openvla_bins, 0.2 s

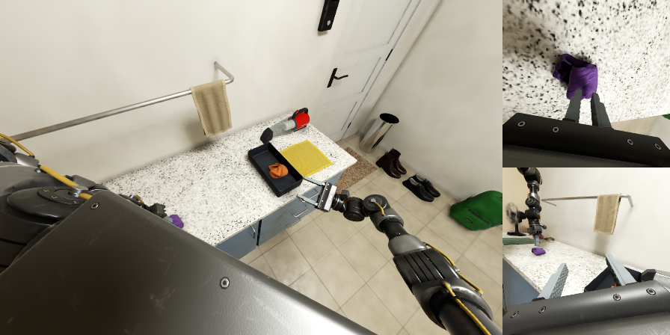R 216 83 697, -90 -39 19, 42 -88 21, 70. L -363 234 720, 27 49 83, 86 -51 2, 18. Base. Head 25 52. Camera 1043, 0 -62 -79

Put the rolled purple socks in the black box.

128 128 128 128 128 128 161 137 121 125 120 113 140 42 128 128 128 128 128
